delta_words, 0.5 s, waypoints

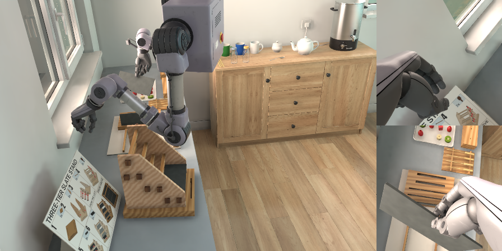R -328 739 1868, -34 78 -53, 19 61 77, 0, tips 14 40 124, 21 53 126, 5 53 125, -12 43 56, -28 40 51. L -449 706 1237, -7 100 0, 96 7 -26, 17, tips 15 -31 124, 22 -63 125, 5 -62 125, -11 -40 66, -27 -38 59. Base. Camera 1083, -3 50 87, 100 6 0

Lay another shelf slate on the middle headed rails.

R right 34 up 25 near 49 tipnear 5 cw 3 tipleft 3t507540475i498474487m500481489r500500500l500499500 L right 0 tipaway 0 close 1t500500500i500500500m500499500r500500499l500499500 B500500500
